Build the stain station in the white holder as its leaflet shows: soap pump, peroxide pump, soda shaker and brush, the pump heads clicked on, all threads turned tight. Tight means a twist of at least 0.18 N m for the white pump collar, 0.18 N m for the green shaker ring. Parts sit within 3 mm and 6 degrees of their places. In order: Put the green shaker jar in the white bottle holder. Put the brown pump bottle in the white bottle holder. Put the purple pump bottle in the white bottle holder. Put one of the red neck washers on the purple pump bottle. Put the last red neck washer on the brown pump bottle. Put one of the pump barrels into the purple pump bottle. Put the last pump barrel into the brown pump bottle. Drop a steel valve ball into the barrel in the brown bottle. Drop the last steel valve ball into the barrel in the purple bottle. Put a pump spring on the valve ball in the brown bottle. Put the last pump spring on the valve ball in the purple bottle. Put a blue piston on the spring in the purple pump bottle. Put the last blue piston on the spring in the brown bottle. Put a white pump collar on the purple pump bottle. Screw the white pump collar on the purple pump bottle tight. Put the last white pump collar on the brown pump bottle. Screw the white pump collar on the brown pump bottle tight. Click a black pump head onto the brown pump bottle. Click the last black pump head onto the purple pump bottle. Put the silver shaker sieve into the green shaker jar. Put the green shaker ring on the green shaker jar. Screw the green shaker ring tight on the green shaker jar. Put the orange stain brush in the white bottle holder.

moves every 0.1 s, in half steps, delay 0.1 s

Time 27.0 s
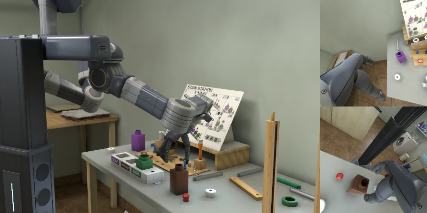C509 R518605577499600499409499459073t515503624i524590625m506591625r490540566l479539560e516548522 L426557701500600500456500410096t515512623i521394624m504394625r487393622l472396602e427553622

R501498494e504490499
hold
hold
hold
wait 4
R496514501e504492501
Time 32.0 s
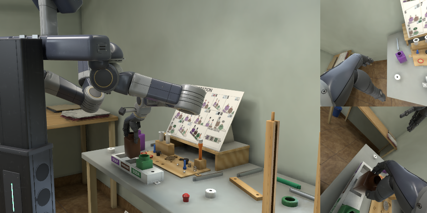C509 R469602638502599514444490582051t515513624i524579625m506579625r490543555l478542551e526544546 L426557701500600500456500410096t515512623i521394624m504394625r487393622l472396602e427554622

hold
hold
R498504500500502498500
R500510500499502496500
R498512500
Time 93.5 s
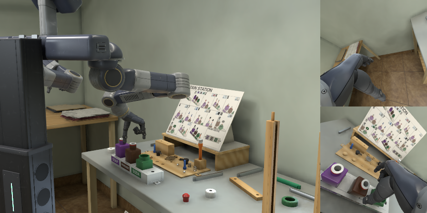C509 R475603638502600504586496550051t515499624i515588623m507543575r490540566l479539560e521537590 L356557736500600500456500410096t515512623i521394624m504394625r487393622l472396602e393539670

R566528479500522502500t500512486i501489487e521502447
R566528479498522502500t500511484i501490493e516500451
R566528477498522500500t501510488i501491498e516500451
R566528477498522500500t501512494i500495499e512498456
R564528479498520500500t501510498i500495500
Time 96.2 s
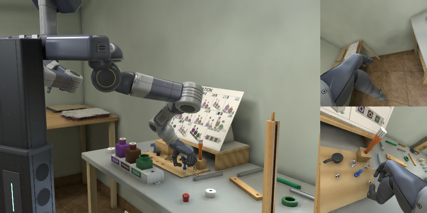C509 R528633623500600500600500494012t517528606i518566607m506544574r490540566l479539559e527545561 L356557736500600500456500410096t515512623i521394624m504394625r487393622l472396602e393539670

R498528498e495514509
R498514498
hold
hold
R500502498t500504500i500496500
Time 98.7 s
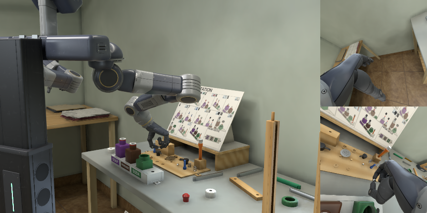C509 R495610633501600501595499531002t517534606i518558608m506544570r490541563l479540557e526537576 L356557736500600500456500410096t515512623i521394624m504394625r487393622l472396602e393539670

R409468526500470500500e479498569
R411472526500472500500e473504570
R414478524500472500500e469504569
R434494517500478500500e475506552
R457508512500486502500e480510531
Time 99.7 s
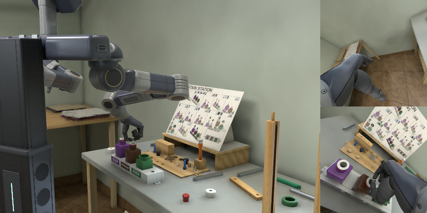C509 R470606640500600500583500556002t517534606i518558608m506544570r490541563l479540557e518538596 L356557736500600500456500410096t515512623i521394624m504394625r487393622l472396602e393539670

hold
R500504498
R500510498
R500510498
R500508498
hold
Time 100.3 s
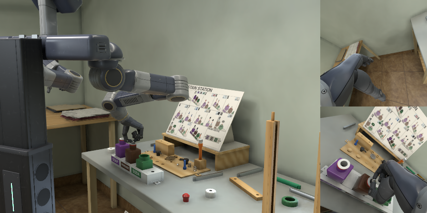C509 R470608640500600500583500556002t517534606i518558608m506544570r490541563l479540557e517540596 L356557736500600500456500410096t515512623i521394624m504394625r487393622l472396602e393539670

hold
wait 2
R502500498
R501500496
R501500496
hold
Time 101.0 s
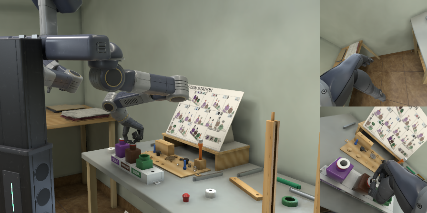C509 R470608640500600500583500556002t517534606i518558608m506544570r490541563l479540557e518540596 L356557736500600500456500410096t515512623i521394624m504394625r487393622l472396602e393539670

hold
R500500498500498500500
Ri500499500
R500498498t500499500i500501500
R500494498500502500500t500497500i500502500
R506478499500506500500t500496501i500504500
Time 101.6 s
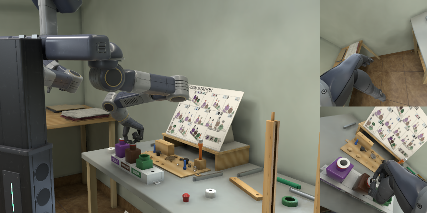C509 R470608640500600500582500557002t517533606i518558608m506544570r490541563l479540557e518540595 L356557736500600500456500410096t515512623i521394624m504394625r487393622l472396602e393539670

R516466500500514500500t500495501i499505500
R545478502500534500500t500496500i499507500m500500502r500500501l500500501e509490489
R573500506500554500500r500500502l500500502
R590516510500564500500m500500502
R594526510500568500500m500500502
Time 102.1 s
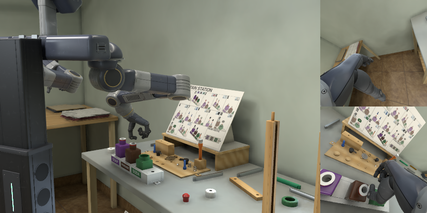C509 R482604642500600500596500528013t517527606i517566608m506544572r490541564l479540558e520540591 L356557736500600500456500410096t515512623i521394624m504394625r487393622l472396602e393539670

R592532508500568500500r500499501l500499501e500524486
R592534508500568498500e495522495
R590540510500568498500i500499499m500500501e492528499
R588548508500568500500e487532506
R584560509502562500500e482534513
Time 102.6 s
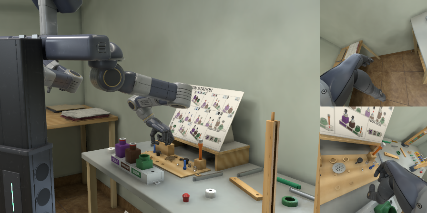C509 R505613644500600500596500471013t517527606i517567608m506544574r490540566l479539559e519546588 L356557736500600500456500410096t515512623i521394624m504394625r487393622l472396602e393539670

R574568508502554498500e476534519
R547564504500534498500e475530524
R522550499500516498500
R508526497
hold
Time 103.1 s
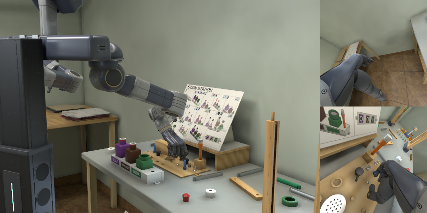C509 R521630647500600500576500435013t517527606i517566607m506543574r490540566l479539559e514554592 L356557736500600500456500410096t515512623i521394624m504394625r487393622l472396602e393539670

R500498498502500500500
hold
R500502498
R498516498
R498528498
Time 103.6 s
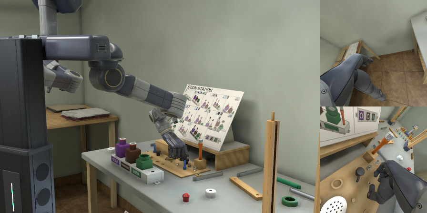C509 R521631646500600501576500434013t517527606i517566607m506543574r490540566l479539559e513556592 L356557736500600500456500410096t515512623i521394624m504394625r487393622l472396602e393539670

R498530498
R500526500500500500500
R500516498
hold
R500498498
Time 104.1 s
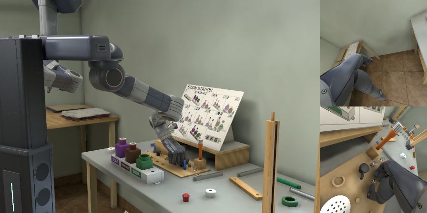C509 R521638646500600500576500434013t517527606i517566607m506543574r490540566l479539559e511559593 L356557736500600500456500410096t515512623i521394624m504394625r487393622l472396602e393539670

hold
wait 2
R500502498t500505500i500495500
R500504498
hold
Rt500502500i500496501
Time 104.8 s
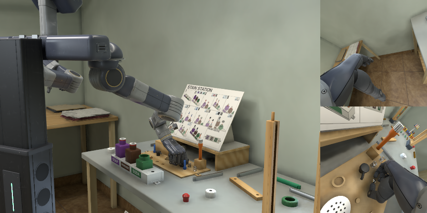C509 R521638647500600500576500434006t517531606i518562607m506543574r490540566l479539559e511559593 L356557736500600500456500410096t515512623i521394624m504394625r487393622l472396602e393539670

Ri500496501
Rt500502500i500495500
Rt500503500i500495500
Rt500504500i500495500
Rt500500499i500499499
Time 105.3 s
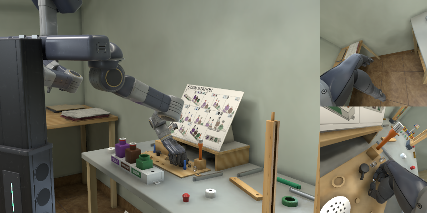C509 R522638646500600500575500434002t517533607i518558608m506543574r490540566l479539559e511559593 L356557736500600500456500410096t515512623i521394624m504394625r487393622l472396602e393539670

Rm500500498r500500499l500500499
Rm500500497r500500498l500501498
R498498498t501501499i500499500
R496478499500498500500m500500498r500501498
R490452501500496500500l500500499e514476500
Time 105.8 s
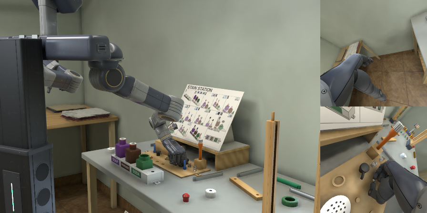C509 R521638647500600500576500435002t518533606i518558607m506544571r490540564l479540558e511559593 L356557736500600500456500410096t515512623i521394624m504394625r487393622l472396602e393539670

R469432506500484500500t500501500i500498500e518466500
R445424509500472500500e515466504
R425430514500462500500e506470513
R414442518500456500500e499476520
R406452519500452500500e490478532 L500500498
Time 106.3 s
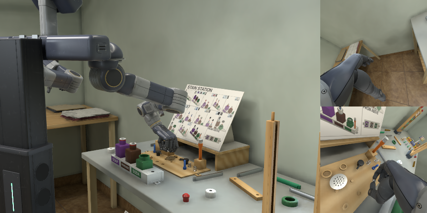C509 R505619650500600501591500458002t518533606i518558608m506544571r491541563l478540557e515550594 L356557736500600500456500410096t515512623i521394624m504394625r487393622l472396602e393539670

R404458521500450500500e485480536
R402462521498448500500e481482539
R402464519500448500500e476482544
R402466519500448500500e474480544
R402468521500448500500e470480544
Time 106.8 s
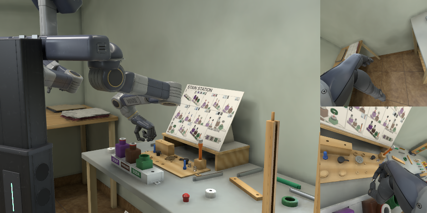C509 R479609656501600500600499506002t518533606i518558608m506544571r491541563l478540557e509544605 L356557736500600500456500410096t515512623i521394624m504394625r487393622l472396602e393539670

R400472522500450502500e464482545
R404478519500452502500e461482544
R427494514500462500500
R455508508500474500500
R480510503
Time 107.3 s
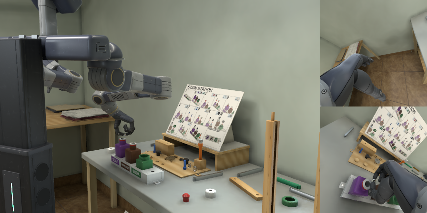C509 R457605661501600500590499543002t518533606i518558608m506544571r491541563l478540557e501541615 L356557736500600500456500410096t515512623i521394624m504394625r487393622l472396602e393539670

R494504499500496502500
hold
hold
R502504498
R502508498
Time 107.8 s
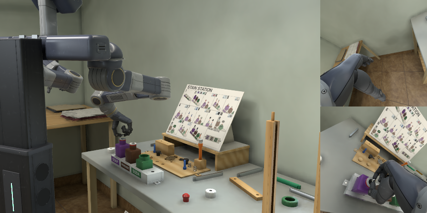C509 R456606661500600500589500545002t518533606i518558608m506544571r491541563l478540557e500542615 L356557736500600500456500410096t515512623i521394624m504394625r487393622l472396602e393539670

R502510498
R502508498
hold
R500500498
hold
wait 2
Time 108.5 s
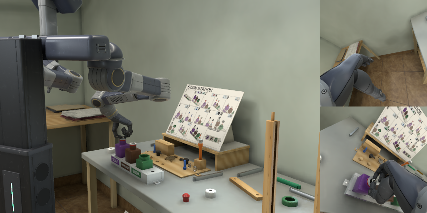C509 R456608661500600500589500545002t518533606i518558608m506544571r491541563l478540557e500543615 L356557736500600500456500410096t515512623i521394624m504394625r487393622l472396602e393539670

R502500498502498500500t500501500i500499500
Rt500499500i500501500
R499494496500502500500t500497500i500502500
R501474496t500496500i500504499
R507452495500502500500t500495500i499505499e508472501
R532436486500506500500t500495500i499508499m500500502r500500501l500500501e530456486
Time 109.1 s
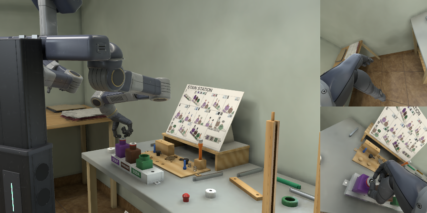C509 R457605661500600500590500545007t518530606i518561608m506544571r491541563l478540557e501540615 L356557736500600500456500410096t515512623i521394624m504394625r487393622l472396602e393539670

R561430474500510500500t499497500i499506500r500500502l500500502e545434472
R584444464500514500500m500500502e558416454
R596462461500518500500m500500502e560430439
R601476458500520500500r500499501e557458426
R603484458500518500500l501499501e554478418
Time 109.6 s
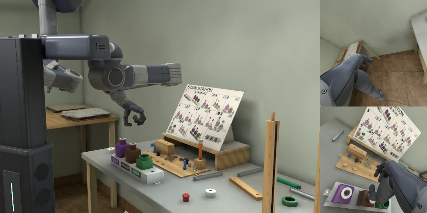C509 R476590653500600501594500533014t517526606i517568608m506543573r491541565l478540559e516523601 L356557736500600500456500410096t515512623i521394624m504394625r487393622l472396602e393539670

R604488460500518500500r500499501e547486415
R604494460500520500500e541490414
R603502458500520500500e533494415
R603508458500518500500e525492418
R602516460500518500500e518500425
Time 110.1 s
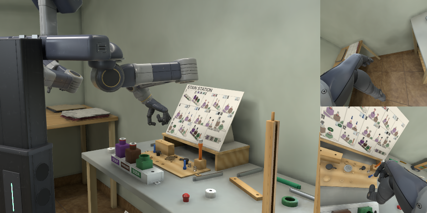C509 R505589643500600501599500516014t517526606i517568608m506543574r491540566l479539560e527520577 L356557736500600500456500410096t515512623i521394624m504394625r487393622l472396602e393539670

R598526461500518498500
R594540463500518498500
R588552466500516500500
R575570470500514500500
R561584474500512498500
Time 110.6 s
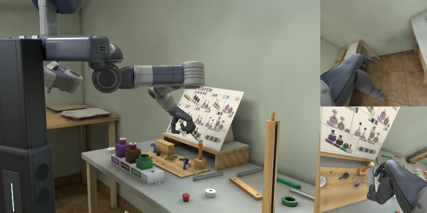C509 R529598634499600500600501501014t517526606i517568608m506543574r491540566l479539560e529525563 L356557736500600500456500410096t515512623i521394624m504394625r487393622l472396602e393539671

R544594480500508498500e496552497
R529596488500506500500e493550509
R513582494e492546515
R503560496e493536511
R500530498502500498500
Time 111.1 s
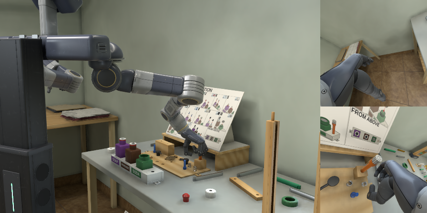C509 R540624630499600500600501494014t517526606i517568608m506543574r491540566l479539560e528539562 L356557736500600500456500410096t515512623i521394624m504394625r487393622l472396602e393539670

R498508498
hold
hold
hold
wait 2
R498498500
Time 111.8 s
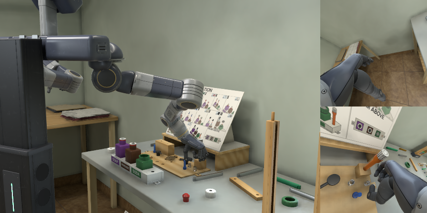C509 R540627630500600500600500494014t517526606i517568608m506543574r491540566l479539560e528540562 L356557736500600500456500410096t515512623i521394624m504394625r487393622l472396602e393539670

hold
hold
hold
R500518498
R500538498
R498542498
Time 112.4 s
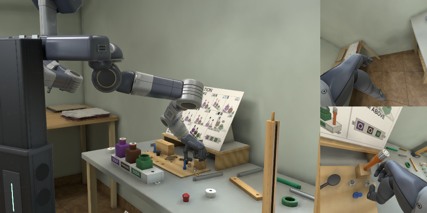C509 R540628630500600500600500494014t517526606i517568608m506543574r491540566l479539560e527541563 L356557736500600500456500410096t515512623i521394624m504394625r487393622l472396602e393539670

R498534500e494516515
R498518500
hold
hold
hold
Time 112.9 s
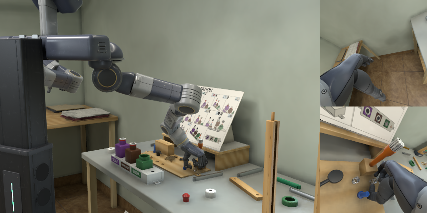C509 R540636630500600500600500494014t517526606i517568608m506543574r491540566l479539560e526545565 L356557736500600500456500410096t515512623i521394624m504394625r487393622l472396602e393539670

hold
R501500496t501504500i501496500
R501502494t501505500i501495500
R501502496
R500500498i500495500
Ri500495500
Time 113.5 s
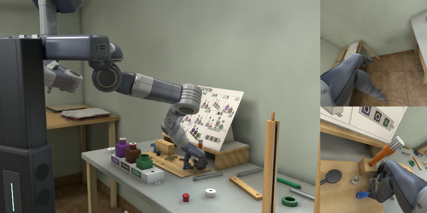C509 R541636630500600500600500494007t518531606i518562608m506543574r491540566l479539560e526545564 L356557736500600500456500410096t515512623i521394624m504394625r487393622l472396602e393539670

Rt499501500i500495500
Rt499503500i500497500
Rt500500499i500499499l500500499
Rm500500498r499501498l500501498
R500496498
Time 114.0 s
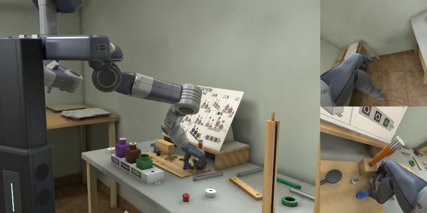C509 R541636630500600500600500494005t517531606i518560608m506543573r490540565l479539559e526545564 L356557736500600500456500410096t515512623i521394624m504394625r487393622l472396602e393539670

R498476498t500502500i500498500m500500497r500500498l500501498
R498452498r500500498
R492426499500498500500t500502500e511458492
R486406502498496500500i500498499e513444490
R476400503498494502500e509446493
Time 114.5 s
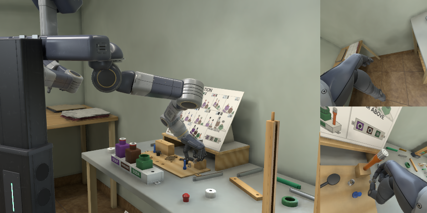C509 R540624630500600500600500495004t517532607i518559609m506543571r490540563l479540557e528540562 L356557736500600500456500410096t515512623i521394624m504394625r487393622l472396602e393539670

R466402505499492504500e507446491
R450412507497488504500e504452501
R435424509495482507500e502458512
R419442511495478509500e500472518
R409458514497476508500e500484526
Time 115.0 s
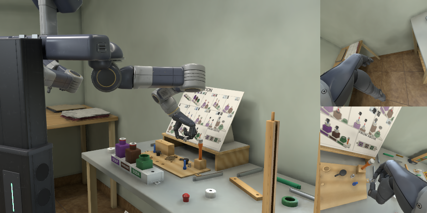C509 R527600632496600497600504507004t518532607i518559608m506543571r490540563l479540557e529526561 L356557736500600500456500410096t515512623i521394624m504394625r487393622l472396602e393539670

R403478515497474508500e499496534
R401492515495474511500e498502543
R399502516496474513500e495508549
R399506516498472512500
R399510516499472510500
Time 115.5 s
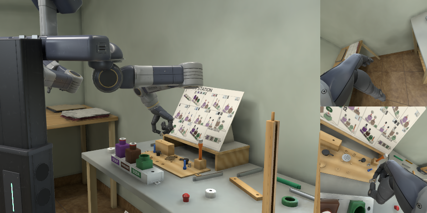C509 R500597636488599492594514530004t518532607i518559608m506543571r490540563l479540557e529524570 L356557736500600500456500410096t515512623i521394624m504394625r487393622l472396602e393539670

R399510516499474510500e484520561
R401514513498474512500e482520559
R407520513500476512500e479522555
R431526509499482510500e481526541
R460526505501490506500
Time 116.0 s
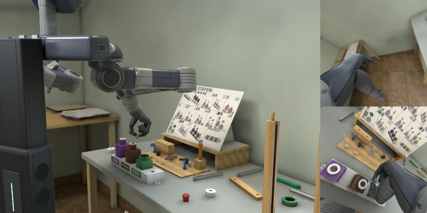C509 R473601639481597487582523552004t518532607i518559608m506543571r490540563l479540557e524530586 L356557736500600500456500410096t515512623i521394624m504394625r487393622l472396602e393539670

R484516500
R496506499
R500500498500500500500
hold
hold
R501502496
